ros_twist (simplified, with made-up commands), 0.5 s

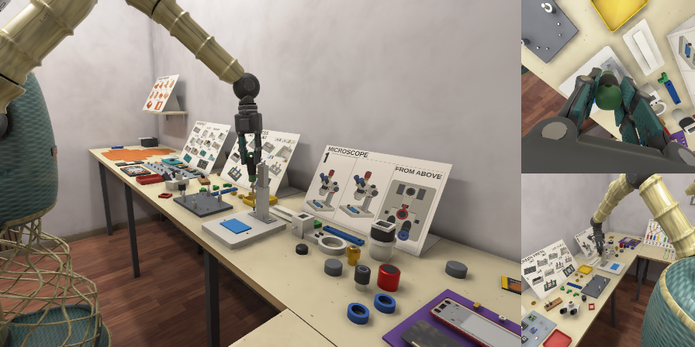R 801 -276 212, 4 -11 -99, 78 -61 10, 30. Base. Camera 461 -1110 393, 40 88 -25, 91 -41 2

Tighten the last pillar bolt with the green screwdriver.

twist: {linear: {x: -0.001, y: -0.001, z: 0.005}, angular: {x: -0.06, y: 0.22, z: 1.93}}
gripper: {position: 0.018}
cmd_vel: {linear: {x: 0.000, y: 0.000}, angular: {z: 0.000}}
